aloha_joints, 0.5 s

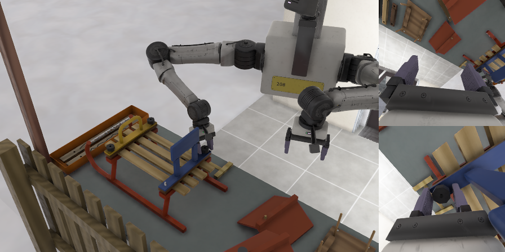R joints 83 82 -110 135 -115 57 -165, 348 -325 204, 20 19 -96, 69 -72 0, 44. L joints 110 16 -95 70 108 -97 54, 599 63 505, 0 0 -100, 0 -100 0, 94. Torso joints 402. Base. Camera 1547 21 1298, -75 -26 -62, -31 95 -2
[1.925, 0.276, -1.654, 1.215, 1.886, -1.701, 0.947, 1.00, 1.449, 1.423, -1.919, 2.363, -2.009, 0.989, -2.876, 0.47, 0.402, 0.000, 0.000, 0.000]

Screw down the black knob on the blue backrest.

[1.925, 0.276, -1.654, 1.215, 1.886, -1.701, 0.946, 1.00, 1.450, 1.422, -1.919, 2.362, -2.008, 0.991, -2.875, 0.25, 0.402, 0.000, 0.000, 0.000]
